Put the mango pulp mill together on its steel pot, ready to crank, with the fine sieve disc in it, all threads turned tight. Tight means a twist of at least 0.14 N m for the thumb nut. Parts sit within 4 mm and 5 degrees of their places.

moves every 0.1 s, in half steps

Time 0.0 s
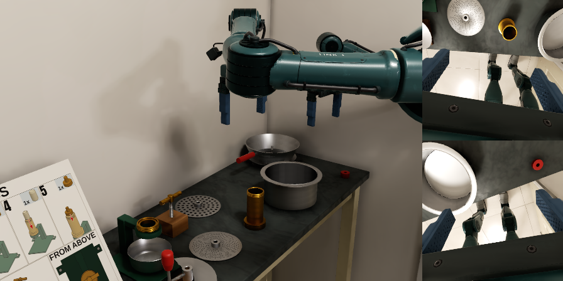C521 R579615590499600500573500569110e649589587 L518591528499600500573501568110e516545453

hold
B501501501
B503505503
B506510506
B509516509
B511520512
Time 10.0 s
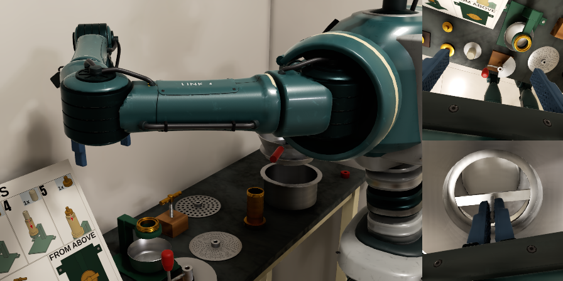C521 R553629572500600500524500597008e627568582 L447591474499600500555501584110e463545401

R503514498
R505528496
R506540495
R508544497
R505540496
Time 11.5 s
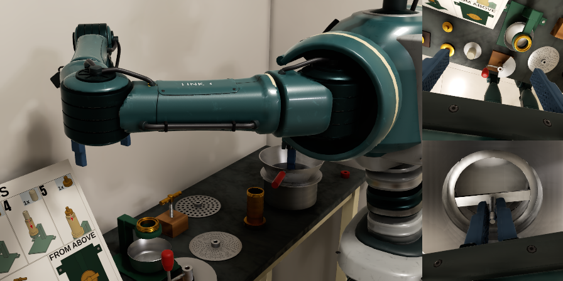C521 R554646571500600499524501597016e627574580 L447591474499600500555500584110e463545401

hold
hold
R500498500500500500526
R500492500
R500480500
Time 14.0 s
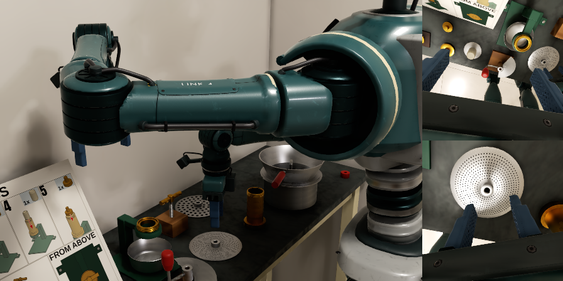C521 R501652513500600500517500599046e565602553 L447591474499600500555501584110e463545401

hold
hold
hold
hold
R499508498
R498518497
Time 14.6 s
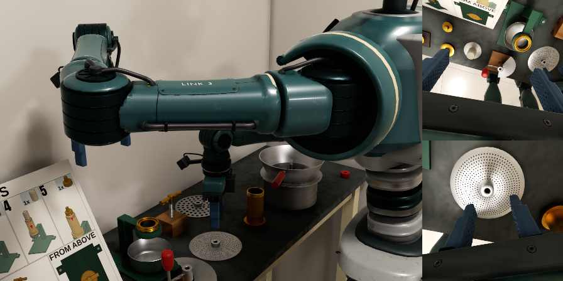C521 R501653512500600500517500599046e565602553 L447591474499600500555500584110e463545401

R497538492
R496556491
R497560492
R498550497498500501488e501508492
R499534498
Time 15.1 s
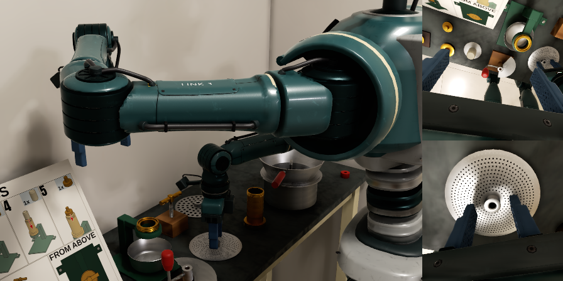C521 R500666511500600499517501599041e565605549 L447591474499600500555501584110e463545401

R500518500
hold
hold
R498500501501500502466
hold
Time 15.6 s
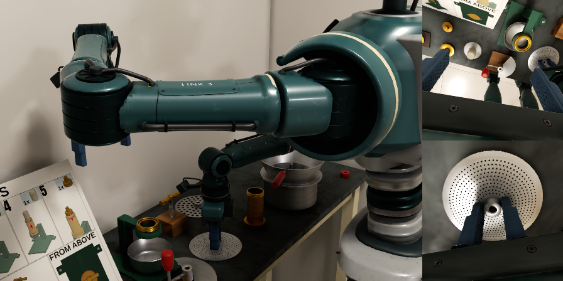C521 R500668511499600500517501599021e565606549 L447591474499600500555500584110e463545401

R501500502
hold
hold
hold
R500494500
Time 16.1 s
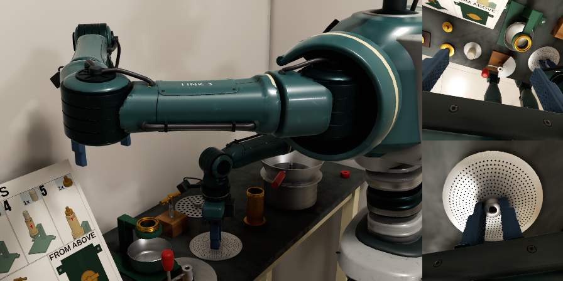C521 R500668511499600500517501599020e566606549 L447591474499600500555500584110e463545401

R500484500
R505460506500496500500
R512438513500492500500
R521416525499488498500
R531404535499484498500
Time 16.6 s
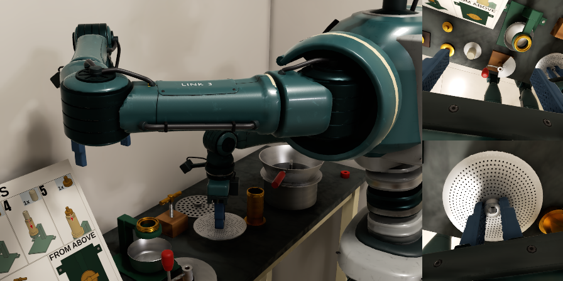C521 R503655514499600499512501599020e567603555 L447591474499600500555500584110e463545401

R538398544500480500500
R544400550502478499500
R549410556500474497500e530442567
R556424563499470498500e543430575
R566448573499466498500e568440569
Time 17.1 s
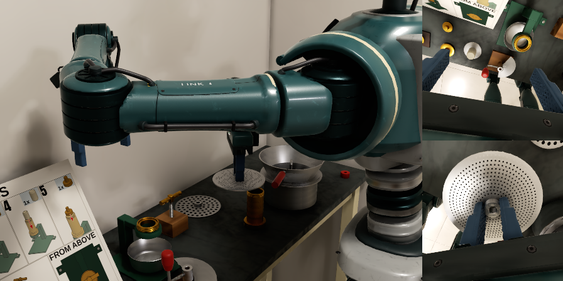C521 R517629529499600499486501599020e576590572 L447591474499600500555500584110e463545401

R574468580499462498500e590452558
R577486587500458500500
R579496591502458499500
R582500591502458499500
R581500589500458500500
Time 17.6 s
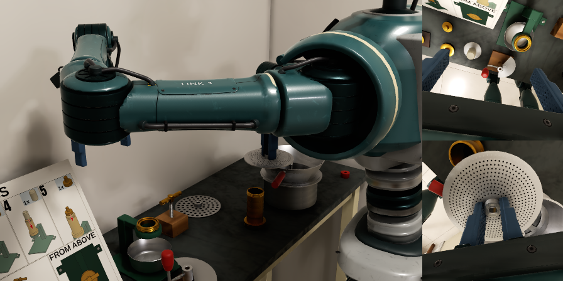C521 R538627553500600499450500587020e604577584 L447591474499600500555500584110e463545401

R580502588500458500500
R576508583502460499500
R560518568502468499500
R541526549502478499500
R523526525500488500500
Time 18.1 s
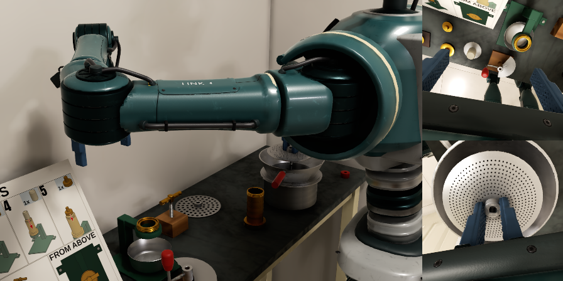C521 R554631570500600499428500569020e627564583 L447591474499600500555500584110e463545401

R510520510
R501510502500498500500
hold
R500500500
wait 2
R500502500
R500506500
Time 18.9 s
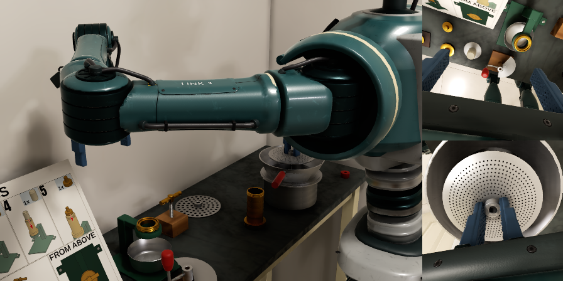C521 R555634571500600499427500568020e628564583 L447591474499600500555501584110e463545401

R498512501
R500516503
R501520502
R500526500
R500538500
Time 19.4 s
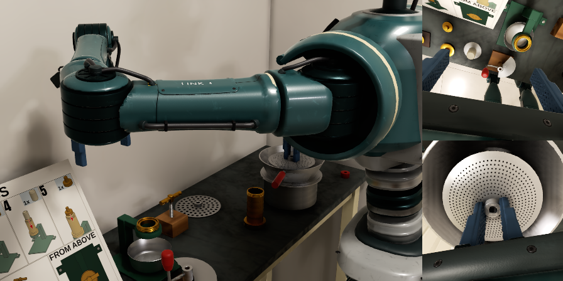C521 R555639571500600499427501568020e627566583 L447591474499600500555501584110e463545401

R500550500
R500550500
R500544500
R500530500
R502516499
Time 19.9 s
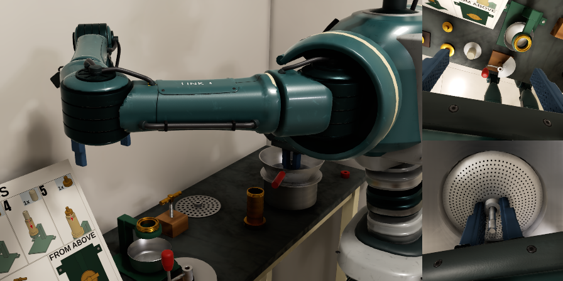C521 R555651571500600499427501568020e625571582 L447591474499600500555501584110e463545401

R500506500
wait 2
R500500500
hold
L500498500
hold
R500500500500500500512
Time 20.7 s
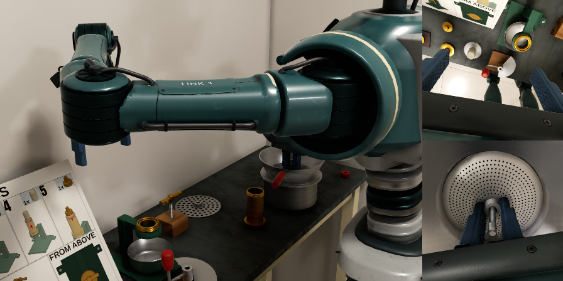C521 R555651571500600499427500568020e625571582 L447590474499600500555500584110e463545401

hold
hold
hold
R500500500500500500514
R500494500
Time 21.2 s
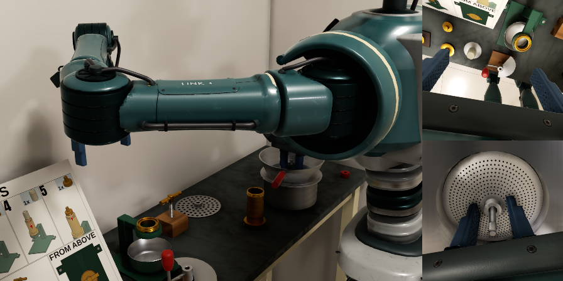C521 R555651571500600499427500568041e625571582 L447590474499600500555500584110e463545401

R500484500
R497458500
R498432497
R490418487
R481418471
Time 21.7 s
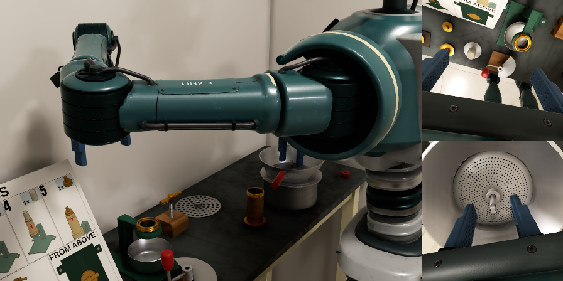C521 R554638570500600499427500568046e626566583 L447590474499600500555501584110e463545401

R462438446499498498500
R446462423
R435482409500498500500
R433494403500498500500
R432498398500496500500
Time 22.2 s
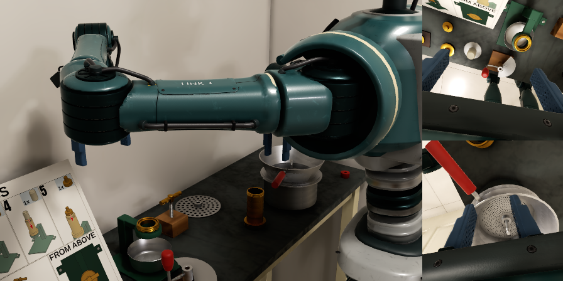C521 R540628550500600499426500567046e608577583 L447590474499600500555501584110e463545401

R431500400e382548475
R431504400500498500500e382540465
R431506400500498500500
R432510398500496500500e389524450
R433516400e392508448
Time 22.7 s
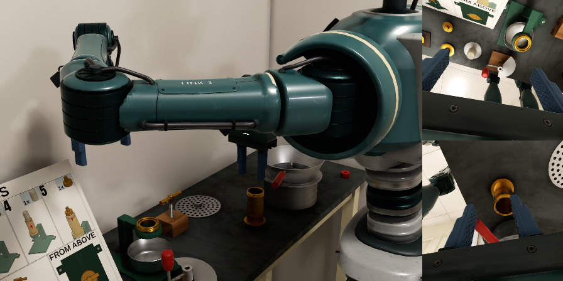C521 R522629523500600500424500565046e576587573 L447590474499600500555501584110e463545401

R433518403e400508439
R432520401498498501500e409514428
R433520400498496501500
R432520398
R433520400498496501500
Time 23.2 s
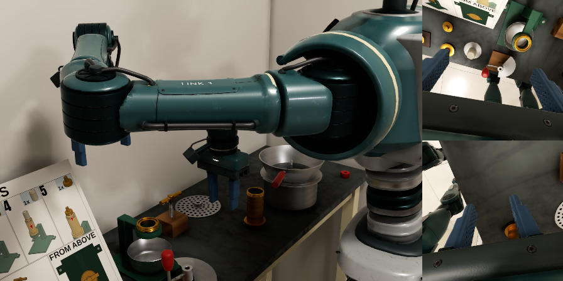C521 R504634497501600500423501563046e552590553 L447590474499600500555501584110e463545401

R432520401
R437518408
R441516414501498502500
R454514434
R471508457498498501500
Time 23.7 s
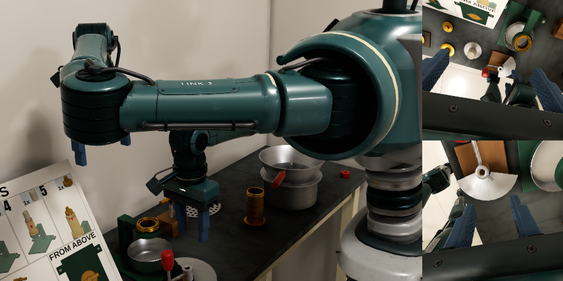C521 R488639473501600501421500562046e538588529 L447590474499600500555501584110e463545401

R486504481
R494502495
hold
hold
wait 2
R501500502
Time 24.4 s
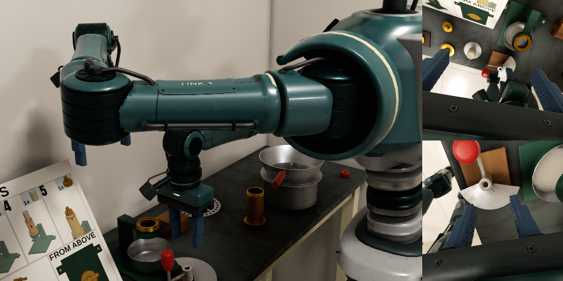C521 R486639470500600500421500561046e537588526 L447590474499600500555500584110e463545401

R503502500
hold
hold
hold
R499508498
R498518494
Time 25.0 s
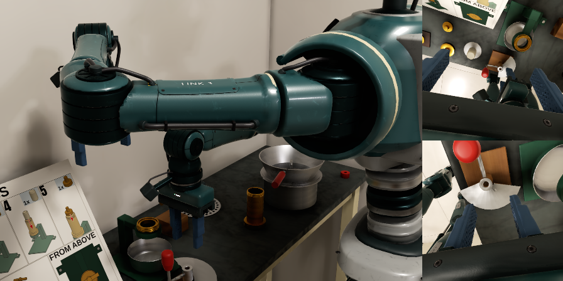C521 R486640470500600500421500561046e537588526 L447590474499600500555500584110e463545401

R499540486
R500556480
R500562483
R498552491500500500489
R500536497
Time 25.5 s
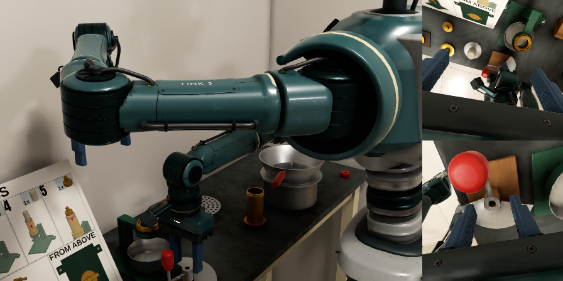C521 R486653467501600500421501561046e538592520 L447590474499600500555501584110e463545401

R500520500
hold
R500502500
hold
R500500500500500500465
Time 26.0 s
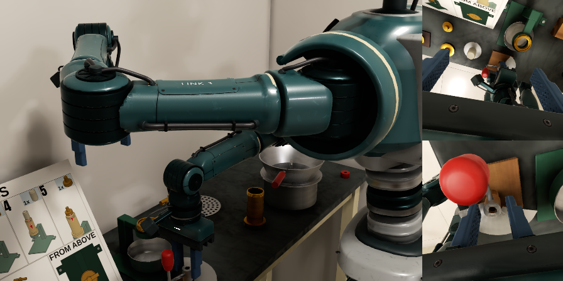C521 R486656467500600500421501561035e539593519 L447590474499600500555500584110e463545401

hold
hold
hold
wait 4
R500496500
R500490500
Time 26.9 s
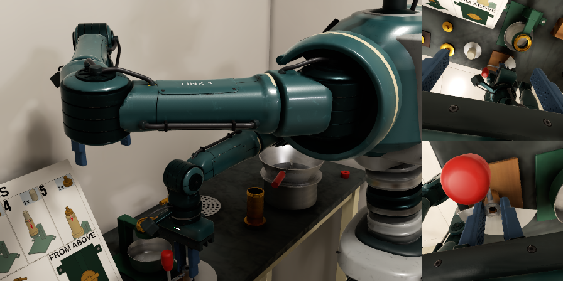C521 R486656467500600500421501561021e539593519 L447590474499600500555500584110e463545401

R500472503
R503456508
R515444524500498500500e498484544
R529440543
R544444567500496500500
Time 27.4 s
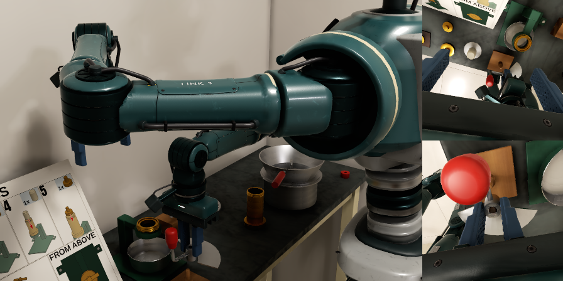C521 R488646470500600500420500560021e539590528 L447590474499600500555500584110e463545401

R555450584500494500500
R560454595500494500500
R564456597500494497500
R564458597500494497500
R564456600500494497500e558464599
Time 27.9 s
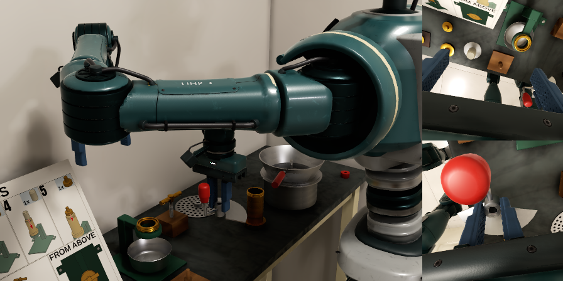C521 R505632496499600500417500556021e552589554 L447590474499600500555500584110e463545401

R565458598500494500500e564448600
R564460597500494500500e574454590
R565466598500494497500e587466577
R567474600500494497500e598468569
R568486602500494500500
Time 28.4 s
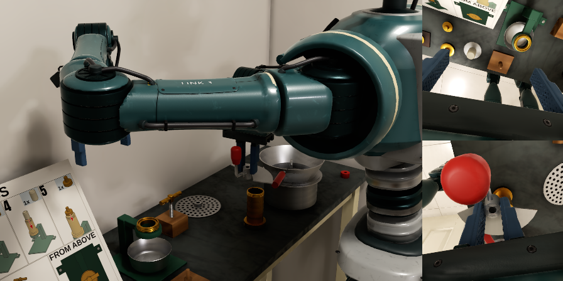C521 R522622522500600500414500551021e573578577 L447590474499600500555500584110e463545401

R567494604500492500500
R569498603500492497500
R568500602500494497500
R569500603500494500500
R568500602500494500500
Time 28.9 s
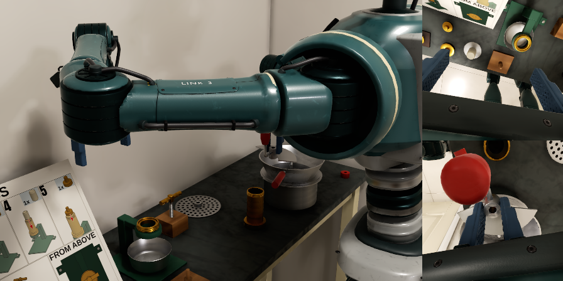C521 R540622550500600499411500546021e606568586 L447590474499600500555500584110e463545401

R565506598500494500500
R559512590502494499500
R547522570502496499500
R533530548
R516530525500498500500
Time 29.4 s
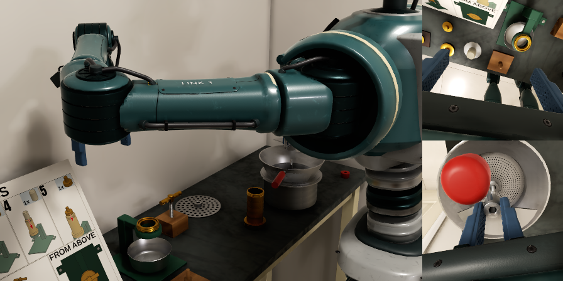C521 R554626570500600499409501542021e627559584 L447590474499600500555500584110e463545401

R504522509
R501512502
hold
hold
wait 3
R499502498
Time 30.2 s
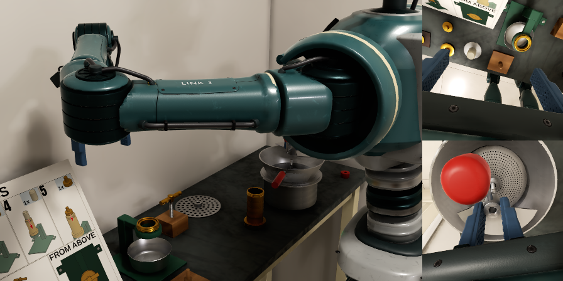C521 R555629571500600499409501541021e628559584 L447590474499600500555501584110e463545401

R497506500
R499512498
R499518498
R500520500
R501522502
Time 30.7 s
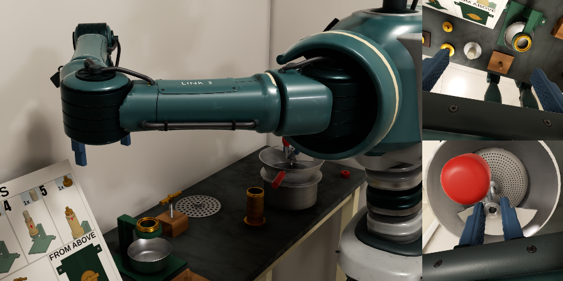C521 R555633571500600499409500541021e627561584 L447590474499600500555501584110e463545401

R500530500
R500540500
R500542500
R500536500
R500524500
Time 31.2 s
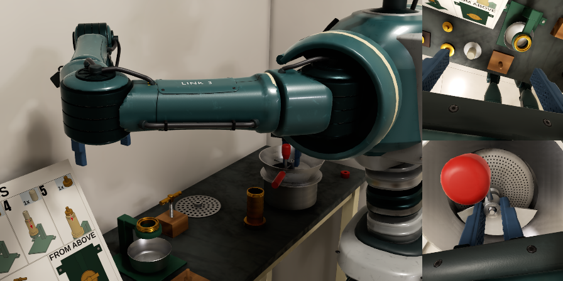C521 R555642571500600499409501541021e625564584 L447590474499600500555501584110e463545401

R500514500
hold
hold
R500502500500500500512
hold
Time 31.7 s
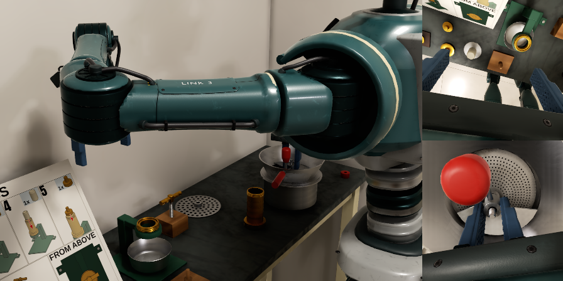C521 R555644571500600499409500541021e625565584 L447590474499600500555500584110e463545401

hold
R500500500
R500498500500500500517
R500492500
R500482500
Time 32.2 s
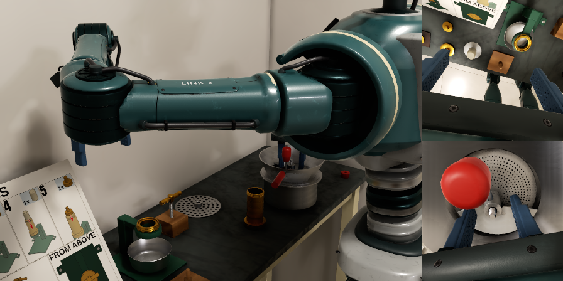C521 R555644571500600499409500541050e625565584 L447590474499600500555500584110e463545401

R504460502500498500500
R510442507500494500500
R528440521500486500500
R546452536500476500500
R566472553500464500500
